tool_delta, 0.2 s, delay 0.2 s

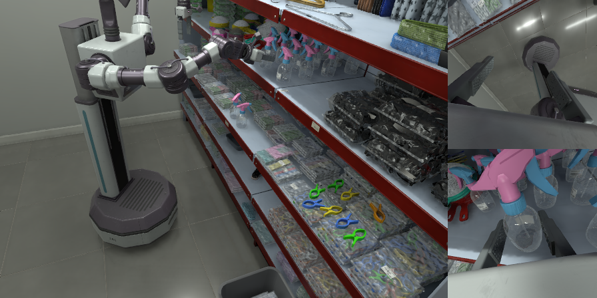R 224 441 1338, 77 31 56, 59 0 -81, 57. L -189 426 1603, 0 100 0, -28 0 -96, 104. Camera 1592, 2 59 81, 100 -4 0

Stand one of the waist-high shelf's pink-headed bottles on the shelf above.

R493500502500500500494 L500500500500500500500
